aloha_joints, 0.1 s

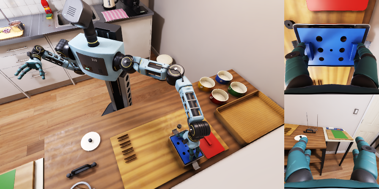R joints -20 4 75 144 -72 89 -143, 306 -351 1092, 86 50 -14, 52 -83 19, 112, tips 19 -66 131, 19 66 131, -19 66 131, -19 -66 131. L joints 53 96 -65 66 -82 81 14, 324 683 917, 0 0 -100, 73 69 0, 112, tips 19 68 130, 19 -69 129, -19 -69 129, -19 68 130. Torso joints 682. Base. Camera 646 543 1706, -57 -22 -79, -36 93 -1
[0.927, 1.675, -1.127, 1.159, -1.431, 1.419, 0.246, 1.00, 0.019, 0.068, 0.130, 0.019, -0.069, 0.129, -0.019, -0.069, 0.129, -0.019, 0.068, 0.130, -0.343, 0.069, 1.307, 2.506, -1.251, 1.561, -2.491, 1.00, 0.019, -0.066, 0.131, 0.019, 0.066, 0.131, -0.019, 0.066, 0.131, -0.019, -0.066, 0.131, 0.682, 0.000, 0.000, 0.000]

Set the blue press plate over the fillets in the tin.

[0.919, 1.675, -1.138, 1.161, -1.423, 1.400, 0.246, 0.94, 0.019, 0.049, 0.135, 0.019, -0.038, 0.136, -0.019, -0.044, 0.135, -0.019, 0.042, 0.136, -0.343, 0.069, 1.307, 2.505, -1.250, 1.561, -2.491, 1.00, 0.019, -0.066, 0.131, 0.019, 0.066, 0.131, -0.019, 0.066, 0.131, -0.019, -0.066, 0.131, 0.682, 0.000, 0.000, 0.000]
